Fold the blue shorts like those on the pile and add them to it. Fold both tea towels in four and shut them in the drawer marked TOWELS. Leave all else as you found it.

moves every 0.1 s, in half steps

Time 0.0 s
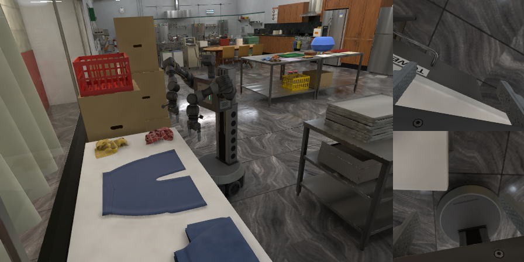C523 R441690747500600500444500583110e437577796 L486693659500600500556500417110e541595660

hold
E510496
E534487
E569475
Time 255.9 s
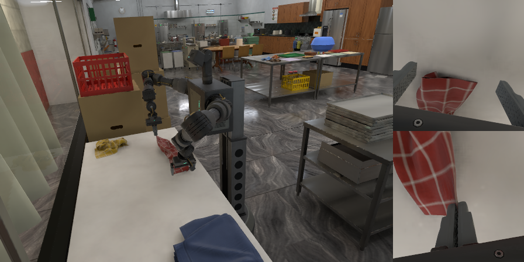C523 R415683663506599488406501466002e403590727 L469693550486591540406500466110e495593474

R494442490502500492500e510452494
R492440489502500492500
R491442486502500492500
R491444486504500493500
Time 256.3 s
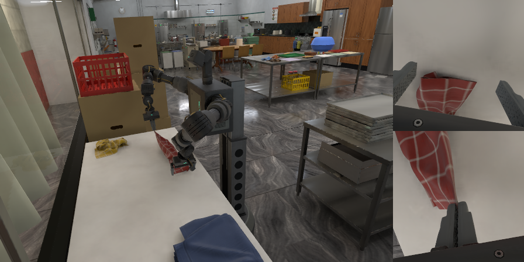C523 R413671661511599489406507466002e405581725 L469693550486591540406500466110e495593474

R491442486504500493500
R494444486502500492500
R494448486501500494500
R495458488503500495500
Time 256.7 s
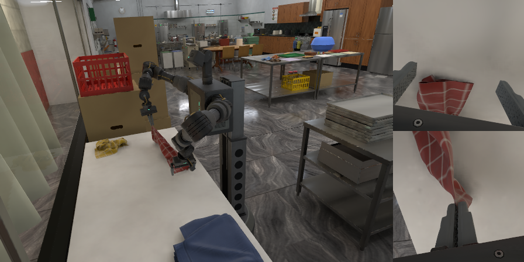C523 R412661658515598491406512467002e406574724 L469693550486591540406500466110e495593474

R493468492502500496500
R495478493502500496500
hold
hold
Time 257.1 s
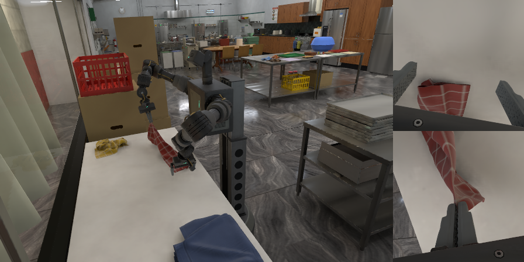C523 R411656656518598492407514467002e407571722 L469693550486591540406500466110e495593474

hold
hold
hold
hold
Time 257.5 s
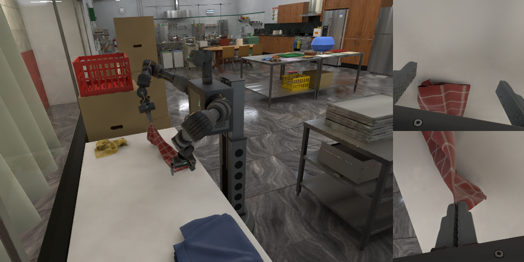C523 R411656657517598492407514467002e407571722 L469693550486591540406500466110e495593474

R500496500 L500498500
R500488500e504484500 L500490500e500490500
R500478500e504472500 L500478500e500480500
R502466501e502464501 L500466500e500466500
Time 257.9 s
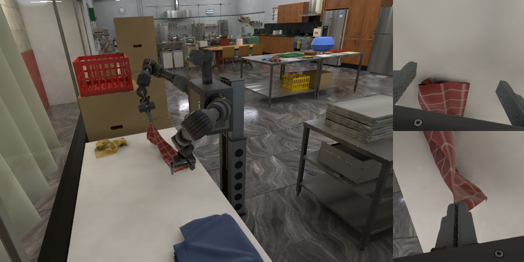C523 R411654656517598492407514467002e407569722 L469691550486591540406500466110e495591474

R502456501e501458503 L500454500e500456500
R500446500e504452502 L500446500e503448499
R500448500e502452501 L500448500e503450499
R500454500e500456500 L502454501e500456500
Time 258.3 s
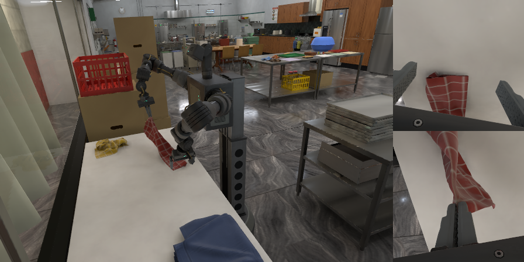C523 R411644657517598492407514467002e408560722 L469682550486591540406500466110e496582474

R500456500e500456500 L502456501e498458499
R500456500e500456500 L500456500e500456500
R500456500e500456500 L500458500e500458500
R502458501e500458500 L500460500e498458499
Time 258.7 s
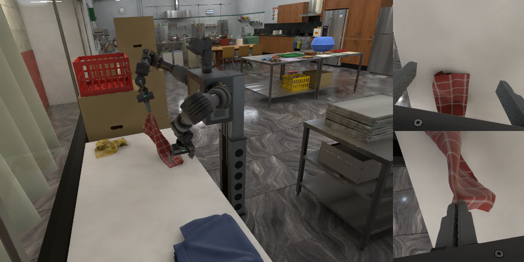C523 R411636657517598492407514467002e408551722 L469673550486591540406500466110e495573474

R500456500e500456500 L500456500e500458500
R500458500e499456502 L500456500e500456500
R500456500e500456500 L500454500e500456500
R502458501e499458502 L502458501e497458501
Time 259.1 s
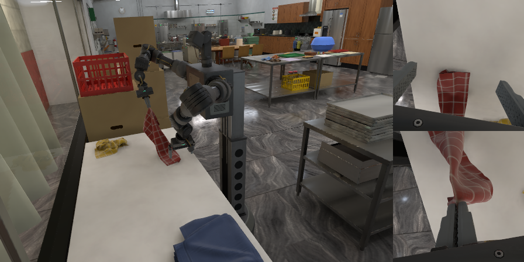C523 R411627657517598492407514467002e408543722 L469664550486591540406500466110e495565474

R500456500e500456500 L500456500e498456499
R500454500e500454500 L502456501e498456499
R500452500e500454500 L500454500e500454500
R500452500e502454501 L500454500e500454500
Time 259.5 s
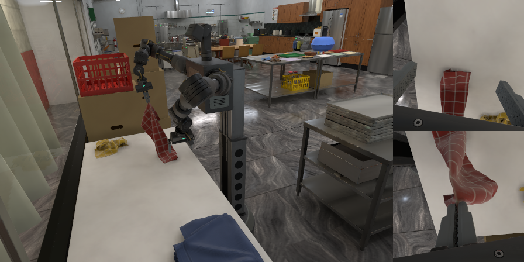C523 R411618657517598492407514467002e408534722 L469656550486591540406500466110e495556474

R500458500e500458500 L500456500e500458500
R500460500e500458500 L500458500e498460499
R502458501e499458502 L500458500e498458499
R500460500e497458501 L500462500e497460501
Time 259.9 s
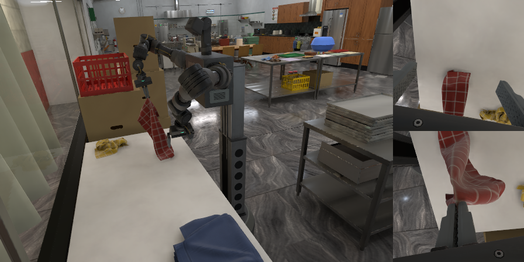C523 R411610657517598492407514467002e408525722 L469647550486591540406500466110e495548474

R500468500e496464500 L500470500e496468500
R500484500e496478498 L500482500
hold
hold
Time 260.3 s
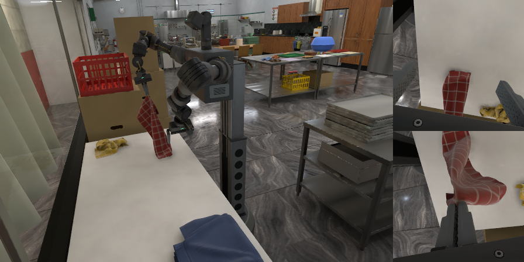C523 R411606657517598492407514467002e407521722 L469643550486591540406500466110e495543474

hold
hold
hold
hold
